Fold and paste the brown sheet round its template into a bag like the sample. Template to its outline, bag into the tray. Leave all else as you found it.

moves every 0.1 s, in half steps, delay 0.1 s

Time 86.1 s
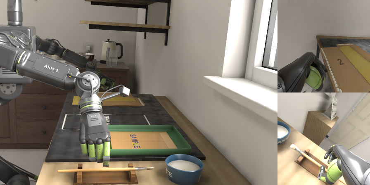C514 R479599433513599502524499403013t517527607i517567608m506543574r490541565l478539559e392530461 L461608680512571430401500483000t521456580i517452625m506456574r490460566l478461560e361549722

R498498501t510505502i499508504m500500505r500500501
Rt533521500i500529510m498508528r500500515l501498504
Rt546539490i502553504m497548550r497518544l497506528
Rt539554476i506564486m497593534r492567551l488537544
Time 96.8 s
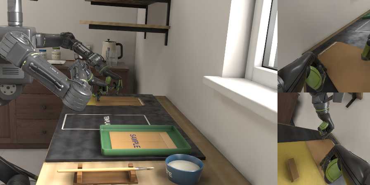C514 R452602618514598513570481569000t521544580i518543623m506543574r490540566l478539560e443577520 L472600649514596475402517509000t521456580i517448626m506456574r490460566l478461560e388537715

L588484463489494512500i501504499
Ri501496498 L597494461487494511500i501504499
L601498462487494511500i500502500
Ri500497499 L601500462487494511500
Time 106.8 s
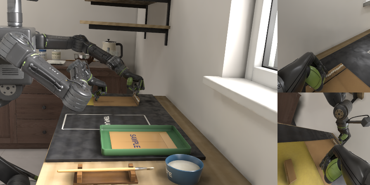C514 R450603618513598513570482570000t521544580i519537619m506543574r490540566l478539560e443577520 L503596631521590462403523501000t521456580i519460622m506456574r490460566l478461560e411540696

Li501503498
Li500503498
Li500500501
hold
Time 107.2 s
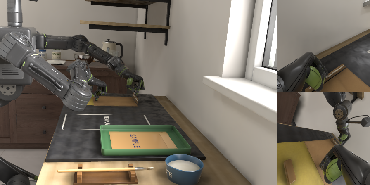C514 R450603618513598513570482569000t521544580i519537619m506543574r490540566l478539560e443577520 L503596630521590461403523501000t521456580i520465618m506456574r490460566l478461560e411540696

Li500499500
Li500502498
Ri496511505 Li499502498
Li499499501
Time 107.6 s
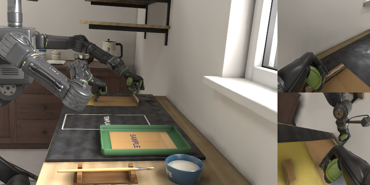C514 R450603618513598513570482569000t521544580i519537618m506543574r490540566l478539560e443577520 L503596631521590461403523501000t521456580i520462620m506456574r490460566l478461560e411539696

Li498498501
Ri496510505 L506504502498500508500
L522510504497500520500i499499500
L533512507497498528500e533486459
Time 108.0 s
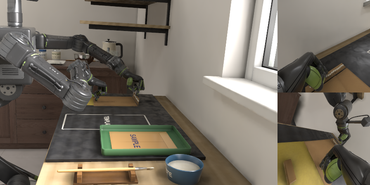C514 R450603618513598513570482569000t521544580i519537618m506543574r490540566l478539560e443577520 L503596631519590461402521501000t521456580i519460621m506456574r490460566l478461560e412538695

Ri496509505 L536510505496498530500i499500500e530514456
L528512503494500523500i498496502
L518520501i499495503
L506528500i499495502
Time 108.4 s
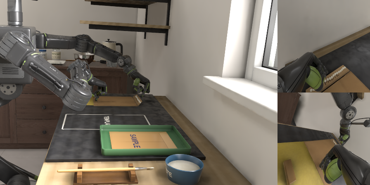C514 R450603618513598513570482569000t521544580i520536619m506543574r490540566l478539560e443576520 L509599631501591458400501500000t521456580i518458622m506456574r490460566l478461560e418539686

L498518499i499497501
Ri496511505 L490510497
L486504498i500498501
Ri496512505 L484498498
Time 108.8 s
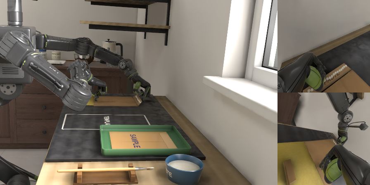C514 R450602618513598513570482569000t521544580i520536619m506543574r490540566l478539560e443577520 L509604631500590457400500500000t521456580i518454624m506456574r490460566l478461560e419542685

L484498498i500498501
Ri496513505 L488494499502506499500
Ri495514506 L490490497503516497500i499499500
Ri495514506 L488486497504524493500
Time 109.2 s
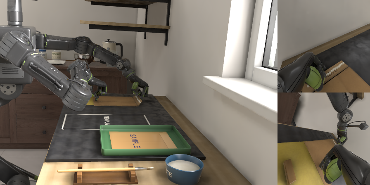C514 R450603618513598513570482569000t521544580i519536619m506543574r490540566l478539560e443577520 L507603631500591458400501502000t521456580i518453624m506456574r490460566l478461560e417541688

L485488496504530491500i500499500
L483490495504532491500
L481492495504534491500i500498501
Ri495514506 L481494495505536489500
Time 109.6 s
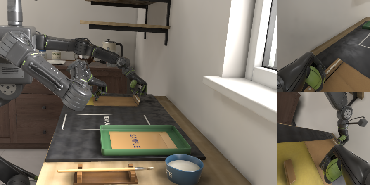C514 R450603618513598513570482569000t521544580i519537619m506543574r490540566l478539560e442577520 L503601630497592462403506522000t521456580i518454624m506456574r490460566l478461560e416544690

L481496495505536489500
L479500494505536489500i499499500
L479504494505536489500
L484508498504534491500e501514496
